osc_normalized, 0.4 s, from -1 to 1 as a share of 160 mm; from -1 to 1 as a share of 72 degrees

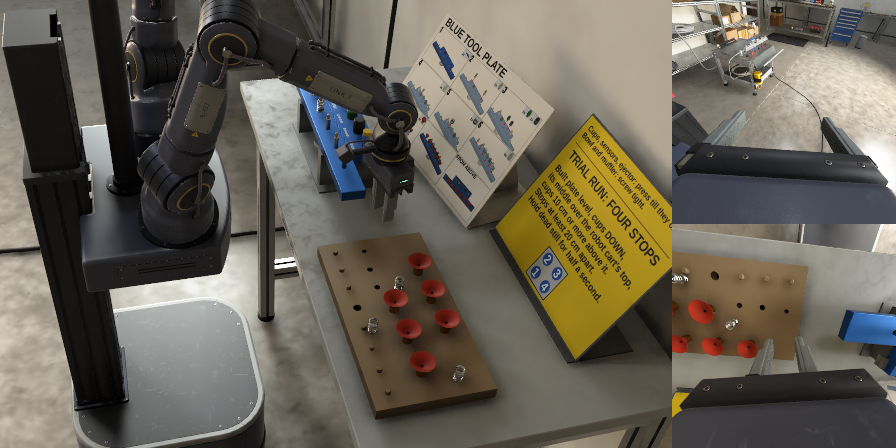R 429 -308 109, 0 0 -100, -18 98 0, 30. L -169 475 297, -86 -32 -41, -35 94 0, 110. Base. Camera -10 -1421 1102, 23 72 -66, 97 -25 6

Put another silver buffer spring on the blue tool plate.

[0.029, -0.512, -0.131, 0.000, 0.000, 0.036, 0.45, 0.001, -0.002, 0.001, 0.000, 0.000, 0.000, -1.00, 0.000, 0.000, 0.000]
